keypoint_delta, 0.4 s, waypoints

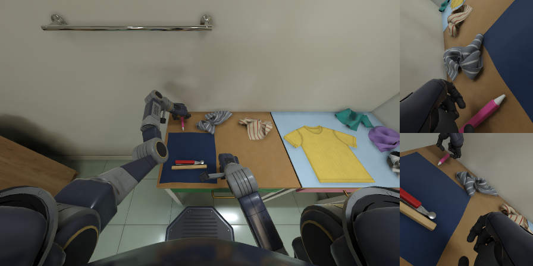R 97 583 214, 0 100 0, -1 0 100, 14, tips 17 27 106, 17 68 108, 6 43 74, -10 40 66, -22 39 59. L -113 633 559, -3 97 25, -99 0 -14, 16, tips 17 -25 106, 17 -69 108, 6 -43 75, -10 -40 66, -22 -39 60. Base. Head 0 54. Camera 1447, 0 82 58, 100 0 0

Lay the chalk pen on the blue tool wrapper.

R500500500500501504500501495t500500501i500500500m500500500r500500499l500500500 L499536505504500500496500499t500500500i500500500m500500500r500500501l500500500 B500500500 E499500
